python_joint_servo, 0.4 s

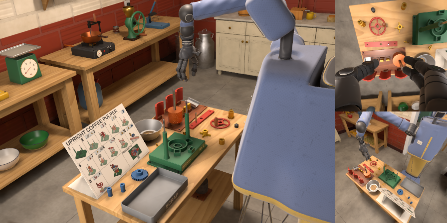R joints 137 60 -138 107 -79 20 51, 680 -517 310, -1 1 -100, 21 98 1, 64, tips 0 -44 177, 15 42 178, -15 42 178. Torso joints 661. Base. Camera -177 1094 1057, 47 -75 -47, -86 -50 -6
arm.servo_j([2.398, 1.040, -2.409, 1.867, -1.378, 0.347, 0.898])
arm.gripper.move(0.064)
arm.move_thumb(0.000, -0.044, 0.177)
arm.move_index(0.015, 0.042, 0.178)
arm.move_middle(-0.015, 0.042, 0.178)
torso.move(0.661)
base.move(0.000, 0.000, 0.000)

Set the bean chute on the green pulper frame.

arm.servo_j([2.325, 1.037, -2.436, 1.648, -1.359, 0.329, 0.639])
arm.move_index(0.015, 0.043, 0.178)
arm.move_middle(-0.015, 0.043, 0.178)
